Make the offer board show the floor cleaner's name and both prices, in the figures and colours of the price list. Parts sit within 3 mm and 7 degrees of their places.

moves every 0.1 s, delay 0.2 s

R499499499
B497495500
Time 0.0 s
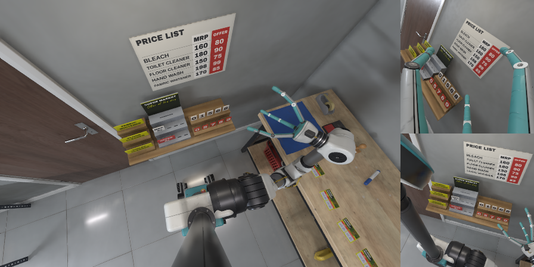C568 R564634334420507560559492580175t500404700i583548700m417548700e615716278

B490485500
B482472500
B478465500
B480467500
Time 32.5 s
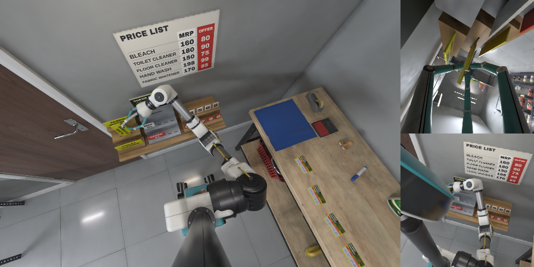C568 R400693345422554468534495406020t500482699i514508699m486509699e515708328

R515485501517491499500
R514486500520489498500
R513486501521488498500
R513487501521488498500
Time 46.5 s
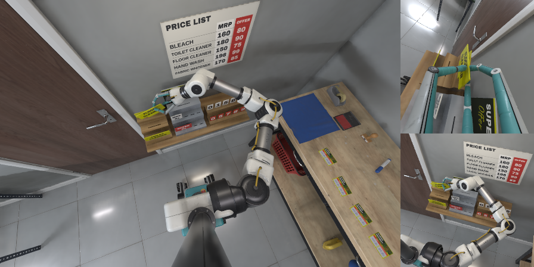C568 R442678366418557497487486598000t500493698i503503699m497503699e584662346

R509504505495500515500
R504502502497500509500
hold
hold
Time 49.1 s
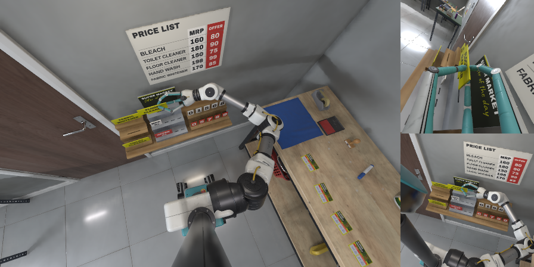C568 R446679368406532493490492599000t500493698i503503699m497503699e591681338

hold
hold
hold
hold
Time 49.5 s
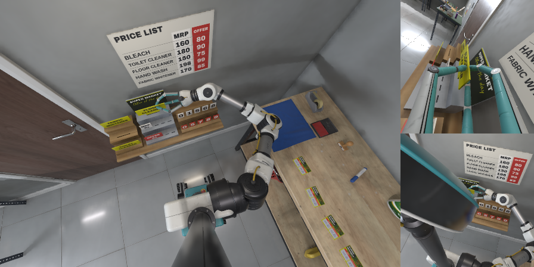C568 R442679368406532493490491599000t500493698i503503699m497503699e586680338

hold
hold
hold
hold
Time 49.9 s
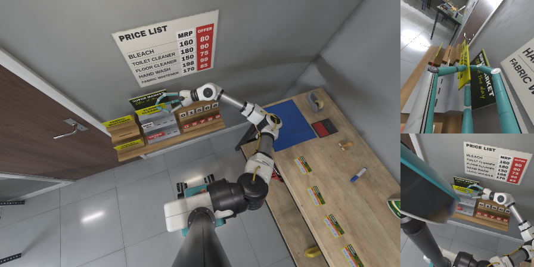C568 R445679368406533493490491599000t500493698i503503699m497503699e591681339

hold
hold
R497502504
R495507510499499501500
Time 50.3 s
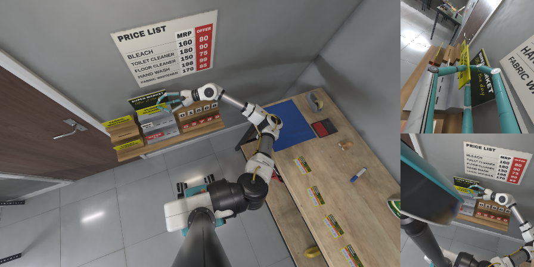C568 R445679368406533493490492599000t500493698i503503699m497503699e591681338

R491514518498498502500
R489520522497498502500
R490524520497498502500
R493525513
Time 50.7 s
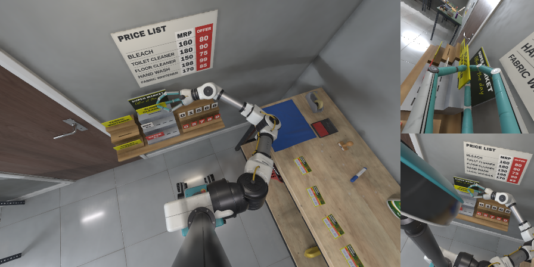C568 R444681371406532492489492599000t500493698i503503699m497503699e589683339

R496523506
R498518502
R499512500
hold
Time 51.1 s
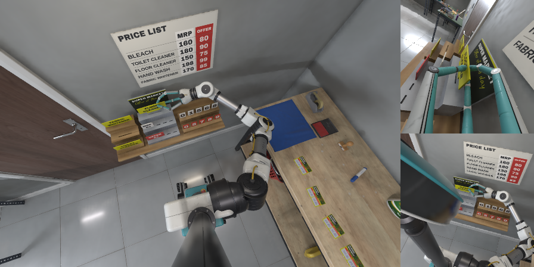C568 R442689377405530489487495599000t500493698i503503699m497503699e584689338

hold
hold
hold
hold
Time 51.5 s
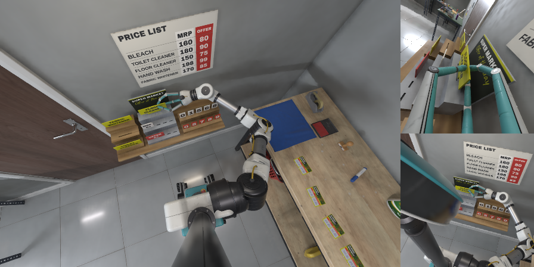C568 R442692377405530489487495599000t500493698i503503699m497503699e584691338

hold
R500498498
hold
hold
R500499499
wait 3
R499501498
R499503498
R499505498
R499506499500500501500
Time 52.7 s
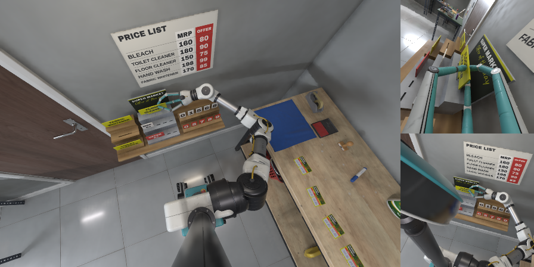C568 R442692377405530489487495599000t500493698i503503699m497503699e584691337

R499506499
R499506499
R499506498500500500500
R499506498
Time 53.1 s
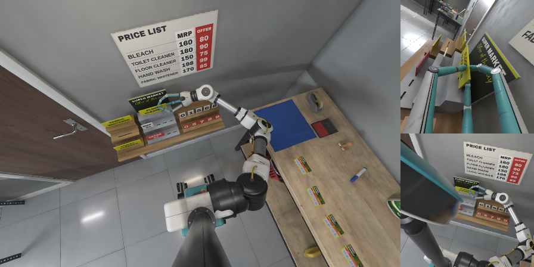C568 R442694377405529489487495599000t500493698i503503699m497503699e584693337

R499507498
R499505499
R499503499
hold
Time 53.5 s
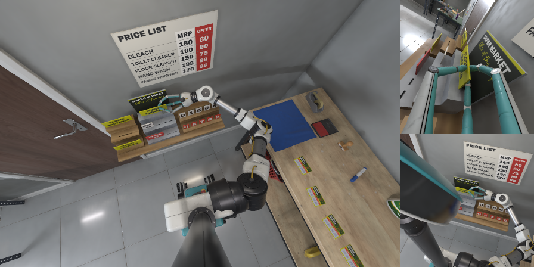C568 R442697377405529489487495599000t500493698i503503699m497503699e584694336

hold
Rt500525489i468480480m531481480
R499499499t500512495i484490490m515490490
Rt500496500i504501498m496501498
R499498498t500491502i511505500m489505501
R500497498t500490502
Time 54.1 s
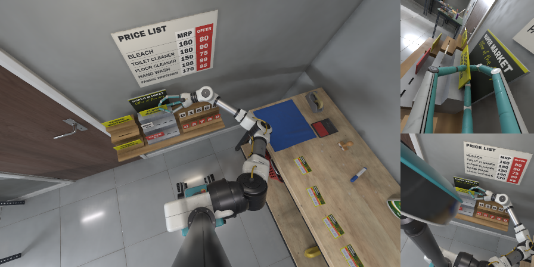C568 R442697377405529489487495599000t500492698i504503699m496504699e583694336

R500495498m492503502
R499490499t500499501
R499484499t500501500m499500500
R499475499501500497500
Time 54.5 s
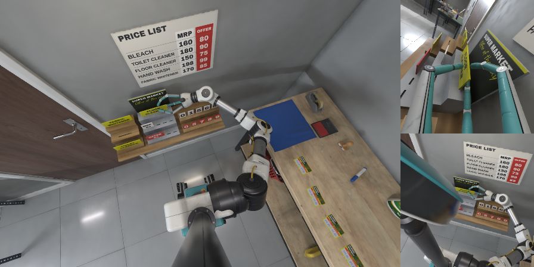C568 R442697377405529489487495599021t500482699i514508699m486508699e584694336

R501468498502500495500e505471512
R509466498503500492500
R519470498504500490500
R534483498505500488500
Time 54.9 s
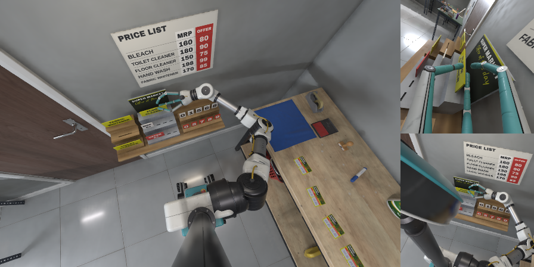C568 R442691377406531490487494599021t500483700i514508699m485508700e584689338

R546497498506501486500
R556511498507501484500
R560519498507501482500
R562523497507500481500
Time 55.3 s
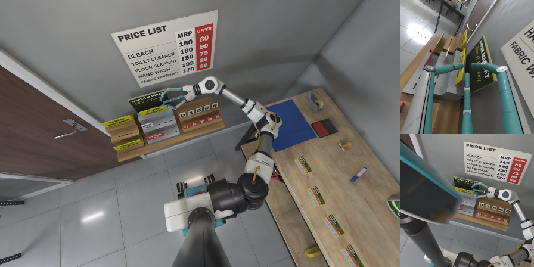C568 R452685377410543492487491599021t500483700i515508699m485508700e591678339

R561525497507500481500e536478480
R556527497507500482500
R548527497506500484500
R534527498504500487500
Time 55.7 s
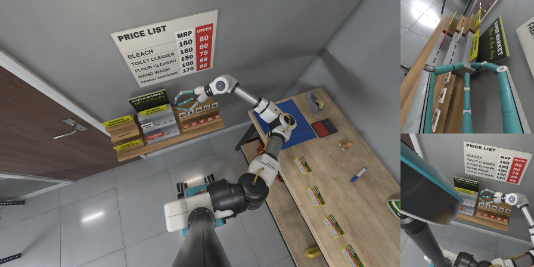C568 R472693377420560497486485598021t500483700i515508699m485508700e604671333

R521526499503500491500
R510523499
R504520498
R501513498
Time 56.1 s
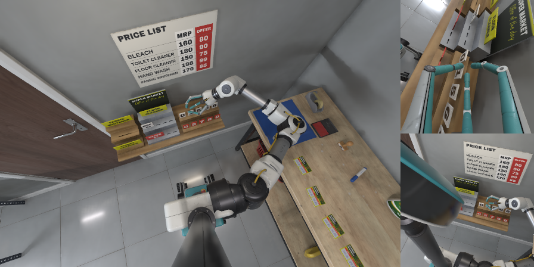C568 R486703377430572501484482597021t500483700i515508699m485508700e610668329

R500507498500500499500
R499501499
hold
hold
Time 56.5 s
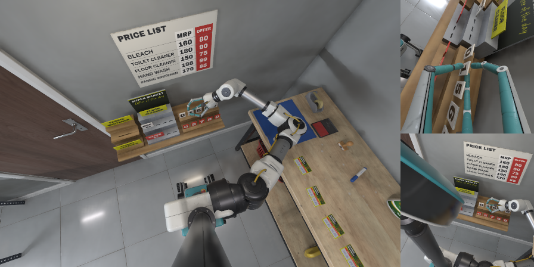C568 R487709377432573502483482597021t500483700i515508699m485508700e611669328

hold
Rt500505500i497498500m505498500
hold
Rt500505500i497498500m505498500
Rt500505500i497498500m504497500
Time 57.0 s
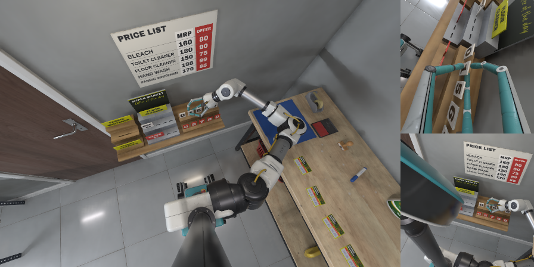C568 R487709377432573502483482597016t500486700i513507699m488507700e610669328

Rt500505500i497498501m504497500
Rt500501500i497498501m504497500
Ri495497500m500499500
Ri494497499
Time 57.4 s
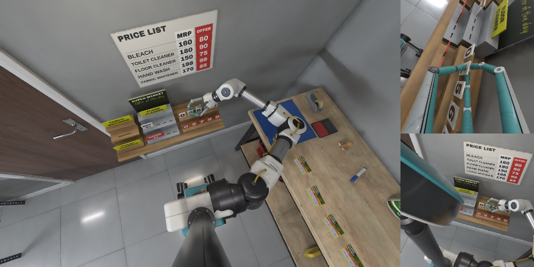C568 R487709377432573502483482597007t500490700i510506700m492505700e610669328

Ri494497499m499500499
Rt500508497i492495496m510494496
Rt500519492i479487488m524486488
Rt500530486i467480479m536479479
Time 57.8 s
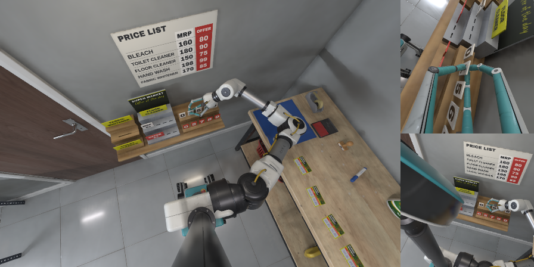C568 R487709377432573502483482597004t500489700i505504700m492505699e610669328

R499496498t500531485i465478477m537478477
R499489499
R499480499t500529487i466478478m536478478
R499471499
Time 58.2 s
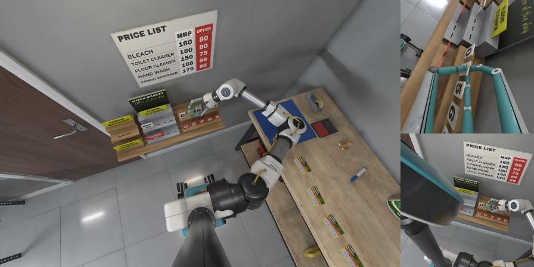C568 R487709377432573502483482597000t500493698i503504698m496504698e610669328

R498462498500499500500
R497454498
R491453496500499499500e492482510
R480461492500499499500e486483514
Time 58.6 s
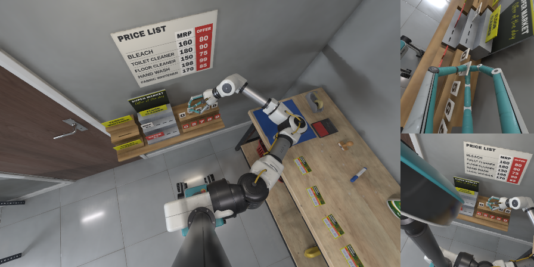C568 R487699377432573501483482597000t500493698i503504698m496504698e610666329

R466474487500498499500
R452490483499498499500
R442502479
R437509477499498499500
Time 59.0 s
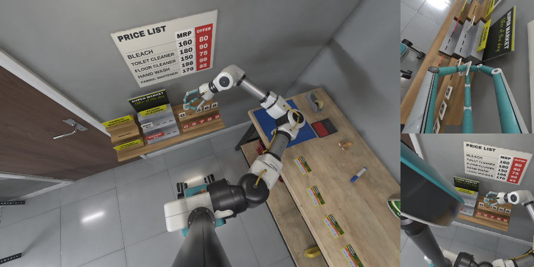C568 R480688375432574500481482597000t500493698i503504698m496504698e605661334

R435513476
R435515476e455503522
R436516476500499500500e453501520
R438516477500498500500
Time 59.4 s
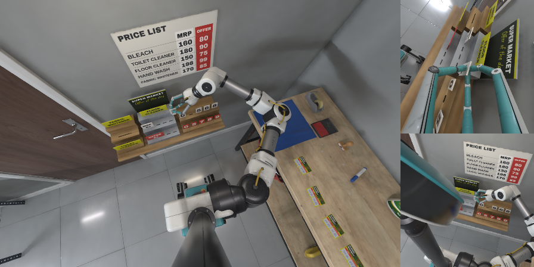C568 R461691368433575498479484596000t500493698i503504698m496504698e592661342

R446517479
R456518483
R471520488
R484520493500500500500
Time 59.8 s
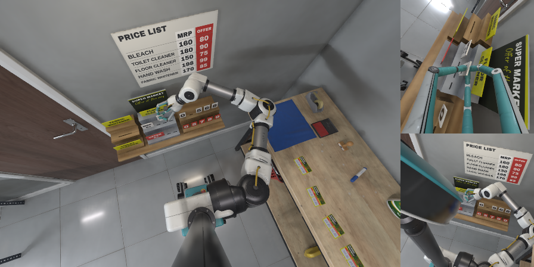C568 R442697361434575496477484596000t500493698i503504698m496504698e577662349

R494516496
R498510498
hold
hold
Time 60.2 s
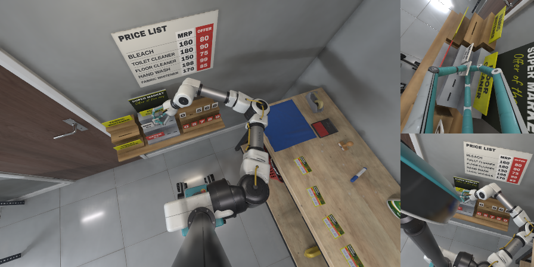C568 R437703359434575496477485596000t500493698i503504698m496504698e571665350

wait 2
R499500498
R498501499501499498500
R498503499
R498505499
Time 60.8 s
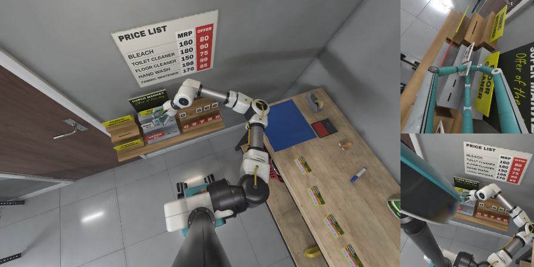C568 R437704359434575496477485596000t500493698i503504698m496504698e571666350

R499506499
R500506499
R500506499
R499507499
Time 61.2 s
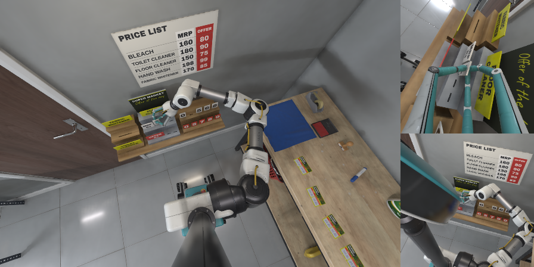C568 R436706359435576496476484596000t500493698i503504698m496504698e570666350

R499507499
R499507499
R499505499
hold
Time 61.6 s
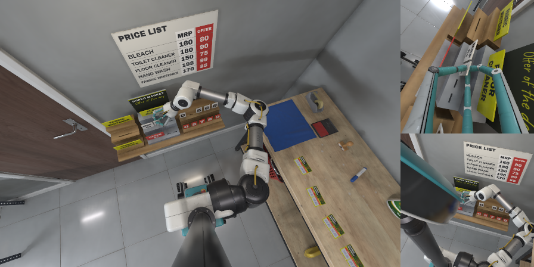C568 R436708359435576496476484596000t500493698i503504698m496504698e570667350

Rt500528487
hold
hold
Rt500515495i482488491m519488491
R499500499t500500501i500500501m500500501
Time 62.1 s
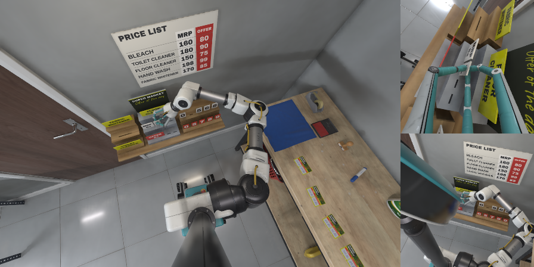C568 R436709359435576496476484596000t500492698i503504699m495504699e570668350

R499499499t500499500i501500500m499500500
R499499498t500499499i501500499m499500499
R499498498t500499499i501500499m499500499
R499496498t500498500i502501500m498501500
R499490499t500492500i508504500m493503500
R500483499t500492501i509503500m493503500
R504475500t500496501
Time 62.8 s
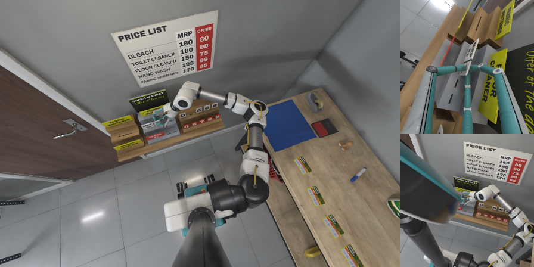C568 R436709359435576496476484596006t500489698i506506699m493506699e570667350

R512469503t500500501i503500501m498501501
R528469508
R544473514500501501500m499500500
R557480518500502501500
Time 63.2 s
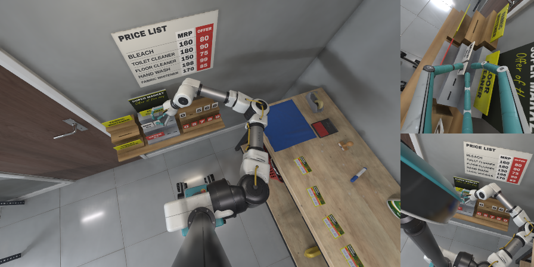C568 R438702360435576496476484596021t500482699i515509699m486509699e571664350

R565488521501502501500
R568492522e558499474
R570495523501502501500
R570495523
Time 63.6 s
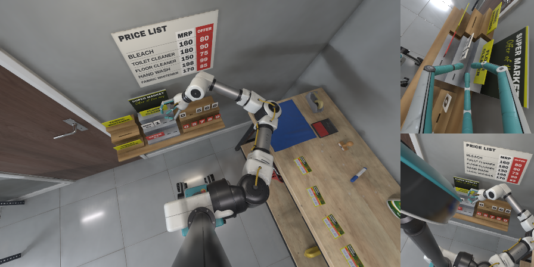C568 R454695366434575498478483596021t500483699i515509700m485509699e585663346

R570496522500502500500
R569498522500502500500
R566502522
R557513519501501500500
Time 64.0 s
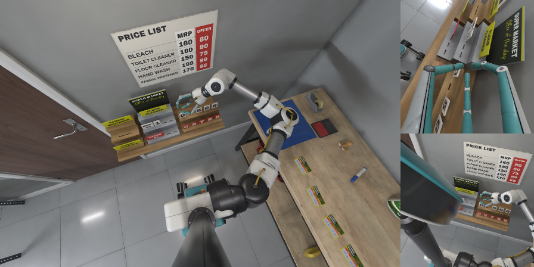C568 R477694373433574500480482596021t500483699i515509700m485509699e602663336

R544523515501501501500
R527530508
R514530504
R505527500500501500500e506507492
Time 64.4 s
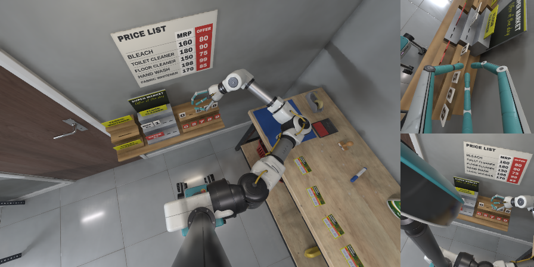C568 R496697380433574501482482597021t500483699i515509700m485509699e613664327

R501523499e504504495
R499515499
hold
hold
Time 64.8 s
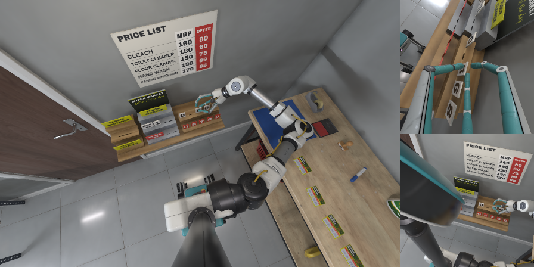C568 R500707382432573502483482597021t500483699i515509700m485509699e616667323

hold
R499499498
hold
Rt500504500i495497500m504498500
hold
Rt500504500i495497499m504498500
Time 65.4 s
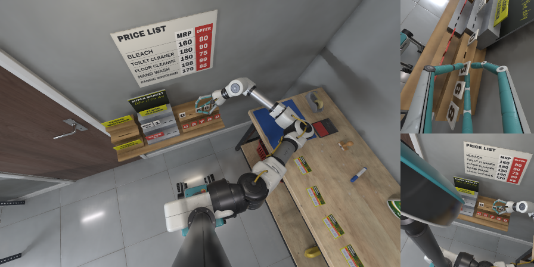C568 R500709382432573502483482597021t500483699i515509700m485509699e616667323

Rt500504500i495497499m504498500
Rt500504500i496498500m503498500
Rt500504500i497498500m504498500
Rt500499500i501500500m504498500
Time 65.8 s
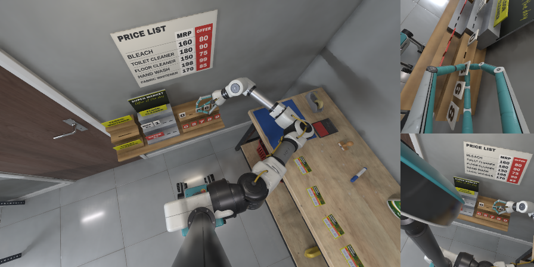C568 R500709382432574502483482597009t500488699i509505699m490506699e616667323

Rm504497500
Rm504497500
Rt500505499i494496498m505496498
Rt500517494i479488491m519488490
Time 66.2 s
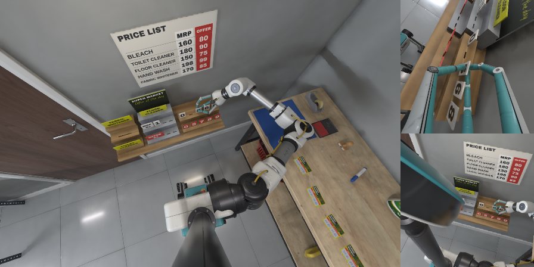C568 R500709382432574502483482597006t500488700i508505699m494504700e616667323

Rt500528488i467481482m531481481
Rt500530485i465479478m535479477
Rt500530486i465479478m536479477
R499495499
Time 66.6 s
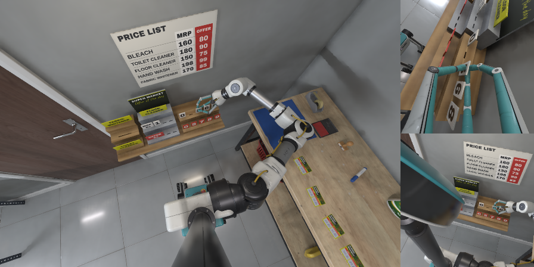C568 R500709382432574502483482597000t500491698i504503698m497503699e616667323

R499489499t500528487
R499480499
R499472499
R496465498500499499500
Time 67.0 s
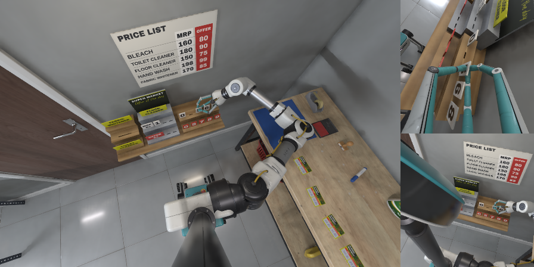C568 R500708382432574502483482597000t500493698i504503698m497503699e616667323

R491459496
R480460492
R465467487500499499500
R451477481500498499500
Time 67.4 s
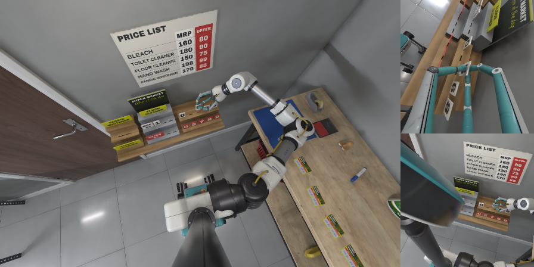C568 R499698381433574501482482597000t500493697i504503698m497503699e614664325

R441487479e469495526
R436494477499498499500
R435498476
R434500475
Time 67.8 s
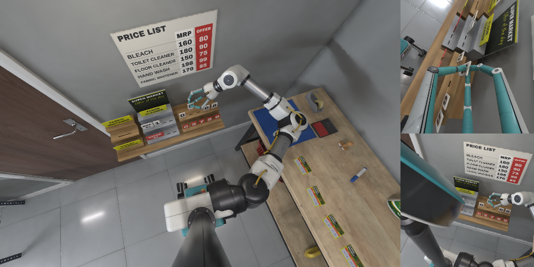C568 R486690377433575500480482596000t500493697i504503698m497503699e606661333

R434502475500498500500
R436505476500498500500
R440511478e457501519
R451520481
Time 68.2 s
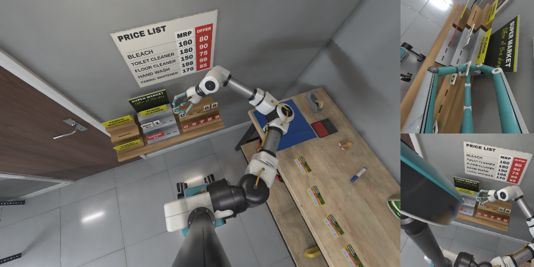C568 R465690369434575498479483596000t500493697i504503698m497503699e592661342

R465528486500499500500
R480531491
R490528495
R497521497
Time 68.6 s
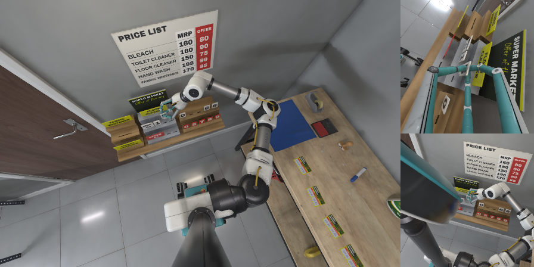C568 R448696363435576497477484596000t500493697i504503698m497503699e580662348

R499511498
hold
hold
hold
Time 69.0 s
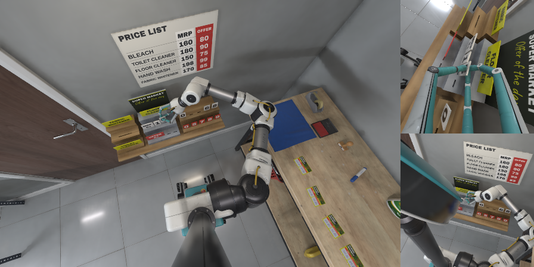C568 R446704362434575497477484596000t500493697i504503698m497503699e579666348

R499499499
R499501499499502499500
R498503499498504498500
R498505499
R499506499
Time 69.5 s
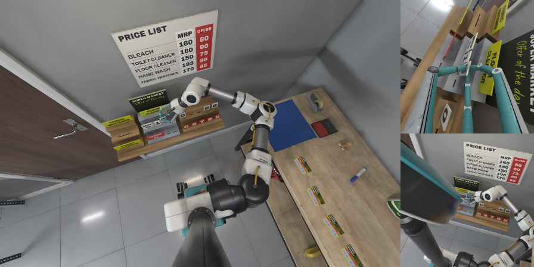C568 R446704363434575497477484596000t500493697i504503698m497503699e579666348

R499506499499501499500
R500506499
R499506499
R499507498
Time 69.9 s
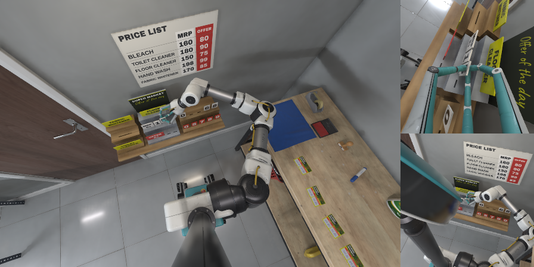C568 R446706363436576497480486597000t500493697i504503698m497503699e578666348

R499507498
R499507498
hold
hold
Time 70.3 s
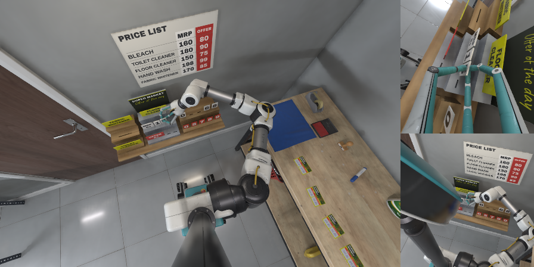C568 R446709363436577497480487597000t500493697i504503698m497503699e578667348

hold
Rt500521491i473484485m527483484
R499500499t500507498i490494496m510494496
R499499499t500499500i501500500m499500500
Rt500499500i501500500m499500500
R499498499t500499500i501500500m499500500
R499497499t500499500i501500500m499500500
